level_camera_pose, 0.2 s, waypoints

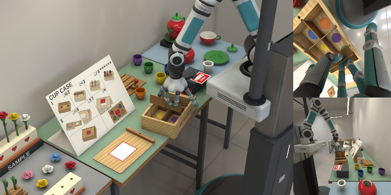R 119 1298 1731, 0 100 0, -45 0 -89, 1, tips 0 -8 146, 95 -31 143, 5 6 150, -7 7 147, -89 -29 145. Base. Camera 1435, 0 59 81, 100 1 0
R530824683500600500455500411001t500500500i500500500m500500500r500500500l500500500 B500500500

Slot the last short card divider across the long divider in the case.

R530825683502600492453494412000t500506497i505499496m493491494r506493495
